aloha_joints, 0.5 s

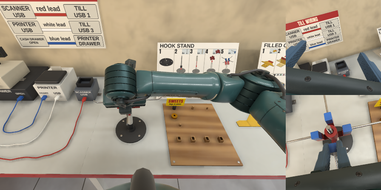R joints 80 8 -82 107 -130 99 89, 444 53 199, 53 4 -85, 7 -100 0, 15. L joints 22 36 45 143 -115 89 -19, 387 362 446, 98 -18 -7, -19 -88 -43, 110. Torso joints 406. Base. Head 0 42. Camera 113 0 541, 74 0 -67, 0 -100 0
[0.383, 0.631, 0.779, 2.501, -2.010, 1.557, -0.330, 1.00, 1.403, 0.138, -1.440, 1.872, -2.268, 1.733, 1.549, 0.13, 0.406, 0.000, 0.000, 0.000, 0.001, 0.733]

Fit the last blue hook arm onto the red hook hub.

[0.383, 0.631, 0.779, 2.501, -2.010, 1.557, -0.329, 1.00, 1.386, 0.144, -1.458, 1.873, -2.288, 1.718, 1.555, 0.00, 0.406, 0.000, 0.000, 0.000, 0.003, 0.731]
